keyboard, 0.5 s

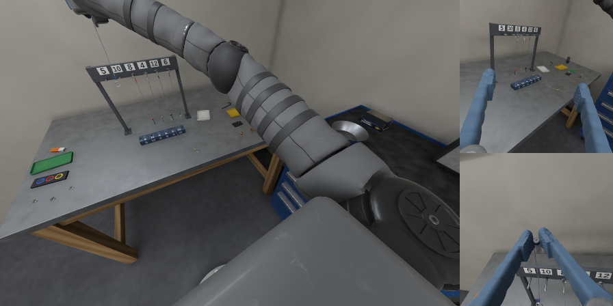R -445 47 666, -62 19 76, 77 0 63, 8. L -530 244 169, 34 9 94, 94 0 -34, 124. Camera 566, 0 73 68, 100 0 0

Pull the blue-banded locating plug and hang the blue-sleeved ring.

R> a8 r5 i1 x8
